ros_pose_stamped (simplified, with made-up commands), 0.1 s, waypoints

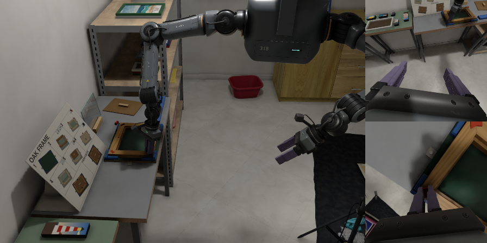R 314 -565 39, 17 -13 -98, -60 -80 0, 12. L 522 17 271, 6 -74 -67, -97 11 -22, 94. Base. Camera 1530 -115 1061, -81 -19 -56, -21 98 -2
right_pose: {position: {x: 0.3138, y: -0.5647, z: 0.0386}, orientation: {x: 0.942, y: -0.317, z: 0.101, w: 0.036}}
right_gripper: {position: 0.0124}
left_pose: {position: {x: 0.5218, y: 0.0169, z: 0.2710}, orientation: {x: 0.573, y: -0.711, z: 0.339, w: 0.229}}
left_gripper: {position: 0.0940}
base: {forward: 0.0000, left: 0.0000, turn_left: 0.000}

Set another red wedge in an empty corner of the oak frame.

right_pose: {position: {x: 0.3135, y: -0.5639, z: 0.0387}, orientation: {x: 0.942, y: -0.317, z: 0.101, w: 0.035}}
right_gripper: {position: 0.0224}
left_pose: {position: {x: 0.5218, y: 0.0170, z: 0.2717}, orientation: {x: 0.573, y: -0.711, z: 0.339, w: 0.229}}
base: {forward: -0.0007, left: -0.0001, turn_left: 0.000}
